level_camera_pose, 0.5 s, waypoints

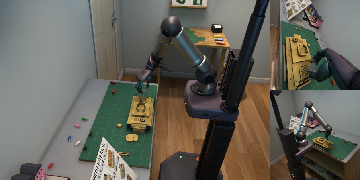R 56 839 1187, -4 100 -4, -77 -6 -63, 36, tips 15 21 124, 24 72 125, 6 72 125, -10 42 56, -22 42 51. Base. Camera 1010, 0 58 82, 100 0 0
R514710547496600496423494437036t500500500i500500500m500500500r500500500l500500500 B500500500

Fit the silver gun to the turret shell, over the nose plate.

R511710522498600495469494405022t500515497i499493499m500492498
